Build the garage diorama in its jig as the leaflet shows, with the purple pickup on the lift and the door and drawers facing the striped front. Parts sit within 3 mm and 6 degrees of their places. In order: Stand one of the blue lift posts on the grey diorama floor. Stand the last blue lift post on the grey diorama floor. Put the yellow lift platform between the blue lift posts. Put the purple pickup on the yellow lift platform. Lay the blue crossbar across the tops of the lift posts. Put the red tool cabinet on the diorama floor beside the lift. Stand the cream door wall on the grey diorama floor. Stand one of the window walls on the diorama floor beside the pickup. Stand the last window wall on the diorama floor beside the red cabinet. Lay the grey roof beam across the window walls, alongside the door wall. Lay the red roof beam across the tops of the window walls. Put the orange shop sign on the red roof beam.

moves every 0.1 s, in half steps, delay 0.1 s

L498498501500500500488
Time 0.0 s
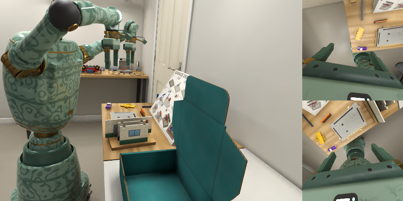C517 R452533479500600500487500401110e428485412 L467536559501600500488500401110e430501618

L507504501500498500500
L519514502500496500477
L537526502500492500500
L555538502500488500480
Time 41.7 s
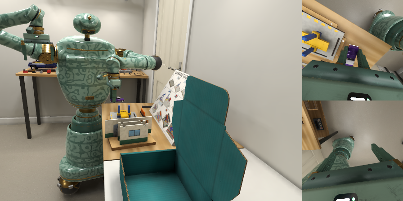C517 R353533503500600501409500459110e285500507 L449585514500600500458500591029e505532559

L513488485500538500500
L512488483500538500500
L513488485500538500500
L513488485500538500500
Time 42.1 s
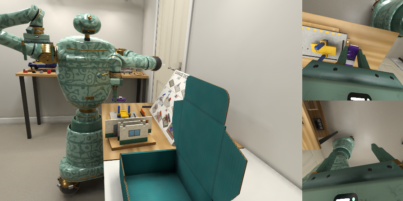C517 R353533503500600501409500459110e285500507 L452583511500600501486499599029e505533559

L513488485499536498500
L514488484497538499500
L514488484498538501500e497516499
L514488484500538500500
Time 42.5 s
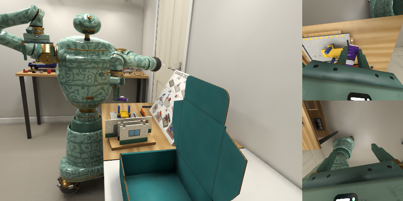C517 R353533503500600501409500459110e285500507 L455580507500600500515500599029e504535559

L513488485500538500500
L512488483500538500500
L513488485500536500500
L513488485499536498500
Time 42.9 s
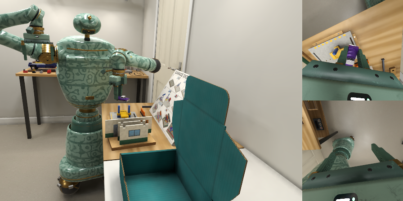C517 R353533503500600501409500459110e285500507 L458578504500600501542499591029e503536558

L513488485497538499500
L513488485498538501500
L514488484500538500500
L513488485500538500500
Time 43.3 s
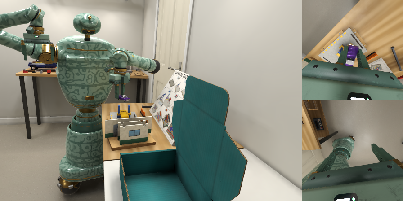C517 R353533503499600501409500459110e285500507 L461576500500600501567500575029e502538557

L513490485500538500500
L513492485499538498500
L511494486497536499500
L510498488498538501500e491520495
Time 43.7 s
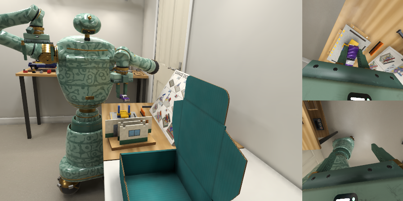C517 R353533503500600501409500459110e285500507 L463574497500600500585500553029e501539555

L511502490500536500500
L507508492499534498500
L504512494499528498500e497510499
L503514496500520500500e501506502
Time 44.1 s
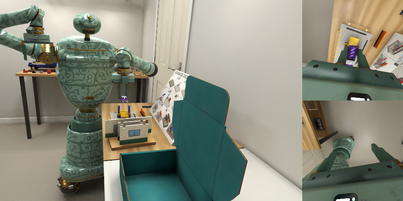C517 R353533503499600501409500459110e285500507 L465576495501600500596499530029e499543554

L502516499
L501518502
L498514501498500501500
L498508501
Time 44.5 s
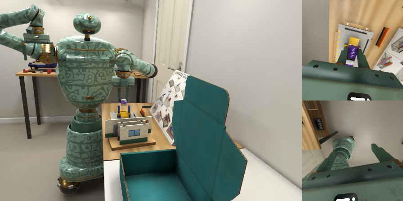C517 R353533503500600501409500459110e285500507 L465580495500600500597500525029e499545555

L499504503
L501500502
hold
hold
hold
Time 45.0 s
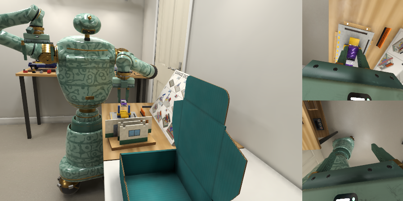C517 R353533503500600501409500459110e285500507 L465580495500600500597500525029e499546555

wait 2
L500500504
L501502506
L503504505502500499500
L503504505
L502512504
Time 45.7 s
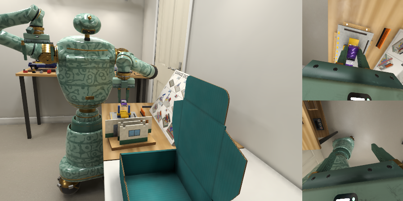C517 R353533503500600501409500459110e285500507 L466581496500600501597499525029e499546556

L499522503
L499528503
L500528500
L500526500
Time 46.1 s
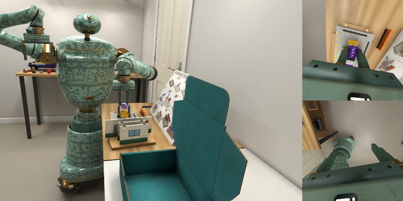C517 R353533503500600501409500459110e285500507 L466586496501600501597499525029e499551557

L498520501
L499516503
L500512500
L500510500
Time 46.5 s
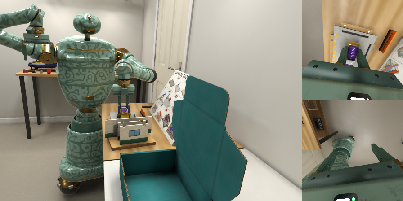C517 R353533503500600501409500459110e285500507 L466591496501600501597499525029e498554558

L500508500
L501506502
L501504502
L501504502500498500500
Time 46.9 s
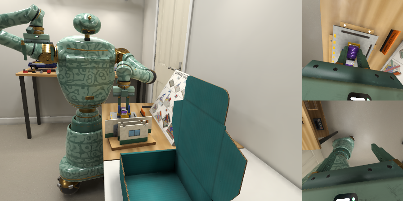C517 R353533503500600501409500459110e285500507 L466593496501600500597499525029e498555558

hold
hold
L501500502
L501496502
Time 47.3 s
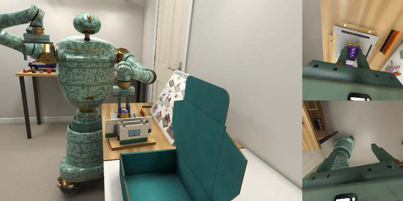C517 R353533503500600501409500459110e285500507 L466593496500600500597500526029e498555558

hold
L502496499
hold
hold
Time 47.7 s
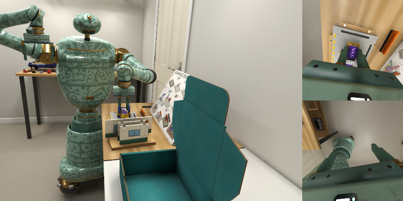C517 R353533503500600501409500459110e285500507 L466592496501600501597499526029e498554558

L501502502
L501506502
hold
L498502501
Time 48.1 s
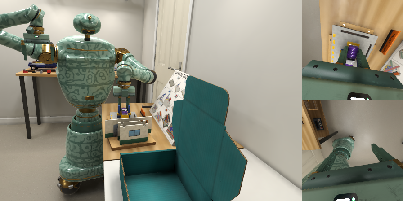C517 R353533503500600501409500459110e285500507 L466593496501600500597499526029e498555558

hold
hold
hold
hold
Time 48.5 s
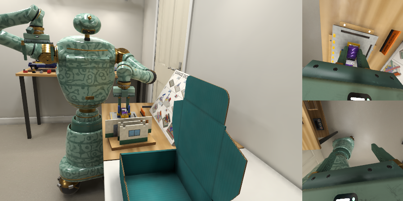C517 R353533503500600501409500459110e285500507 L466593496501600501597499526029e498555558

hold
L501502502
hold
hold
L500502500500500500513
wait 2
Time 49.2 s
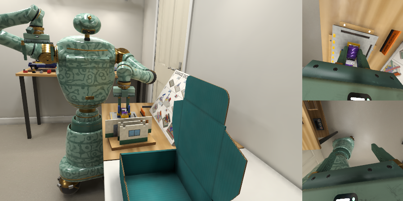C517 R353533503500600501409500459110e285500507 L466593496501600500597499526042e498555558

hold
L501488502
L501470502
L501444502500490500500
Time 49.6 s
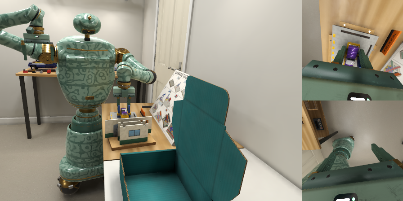C517 R353533503500600501409500459110e285500507 L467592496501600500597499526042e499553558

L502416504500478500500
L506400504502468499500
L512396505502464499500
L516402506500462500500
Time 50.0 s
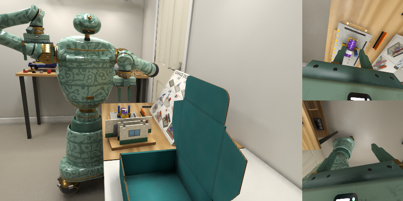C517 R353533503500600501409500459110e285500507 L467573496501600500590499543042e502535556

L519412506500462500500
L522422509500462500500e508436512
L528430511500462500500
L532440511500462500500
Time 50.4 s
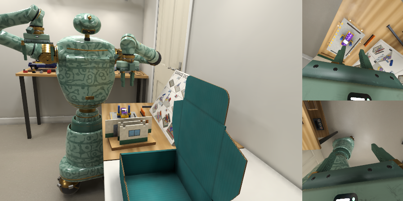C517 R353533503499600501409500459110e285500507 L472555498501600500574500567042e504520559

L537450513500462500500
L540458514500462500500
L543466515500462500500
L548472517502462499500
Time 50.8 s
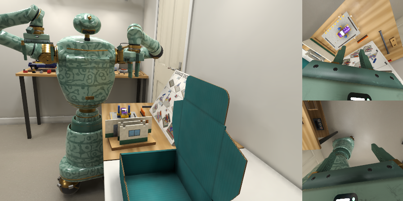C517 R353533503500600501409500459110e285500507 L480544500501600500552500586042e507511564

L551480518502462499500
L553484518500462500500
L554490520500464500500
L557492521500462500500
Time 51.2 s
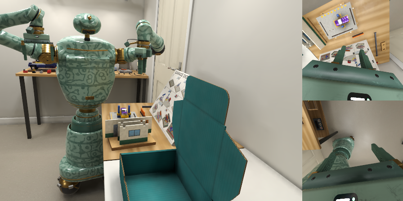C517 R353533503500600501409500459110e285500507 L491540504500600500525500597042e510508571

L557494521499462498500
L557494521499462498500
L557494521500462500500
L557492521500462500500
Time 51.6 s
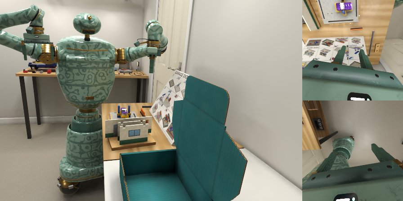C517 R353533503500600501409500459110e285500507 L504539509500600500496500600042e513506577

L555492522500464500500
L556492524499464498500
L556492524499462498500
L556490524500462500500
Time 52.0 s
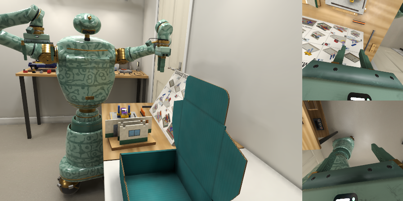C517 R353533503500600501409500459110e285500507 L516538514500600500468500595042e515505583

L555490522502462499500
L555490522502462499500
L556490524499462498500
L556490524499462498500
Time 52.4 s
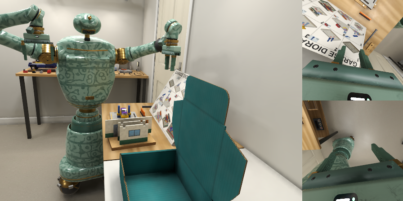C517 R353533503500600501409500459110e285500507 L529536518500600501442499582042e515504586

L554490525500464500500
L554490525500462500500
L555492522499462498500
L553494523499462498500
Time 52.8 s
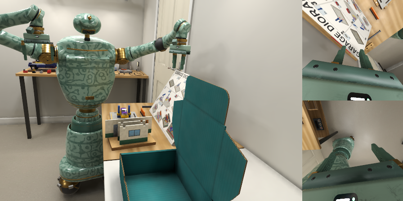C517 R353533503500600501409500459110e285500507 L541534524499600500421499562042e515503587

L551500522499462498500
L545512520499464498500
L540530518500462500500
L534544515500462500500
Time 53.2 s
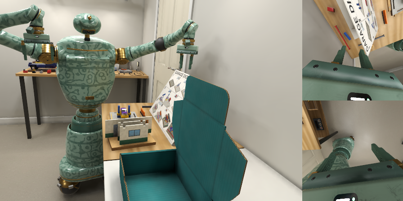C517 R353533503500600501409500459110e285500507 L552536528500600500407500537042e516504587

L528558513500462500500
L522570509500464500500
L518580509500462500500
L512586507499464498500
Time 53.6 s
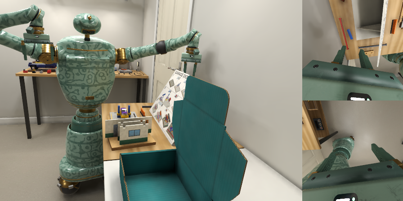C517 R353533503500600501409500459110e285500507 L558550531499600500400499509042e519511590

L510596506499462498500
L506602504500462500500
L506606504500462500500
L504600503498466501500
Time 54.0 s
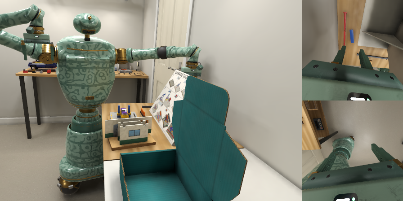C517 R353533503500600501409500459110e285500507 L560571532500600501402500480042e521520592

L501586502498472501500
L499568503500478500500e501520497
L498554501499482498500e501514497
L500532500497488499500
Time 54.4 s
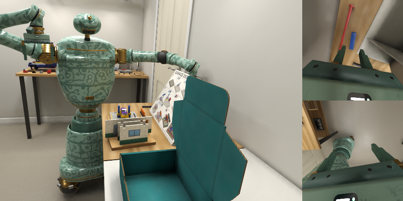C517 R353533503500600501409500459110e285500507 L560589532500600501408500460042e521525592

L500514500
L500502500500500500500
hold
hold
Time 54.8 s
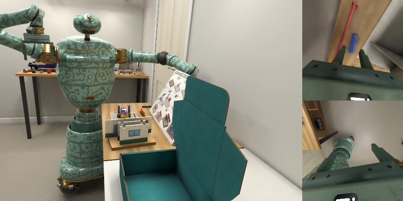C517 R353533503500600501409500459110e285500507 L560592532500600500410500457042e521526592

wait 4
L500496500
hold
L498498501
hold
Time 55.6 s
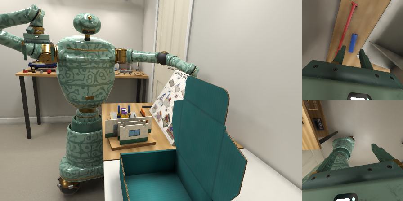C517 R353533503500600501409500459110e285500507 L560592532500600500410500457042e521526592

L500502500
L503518496
L504534494
L503540496
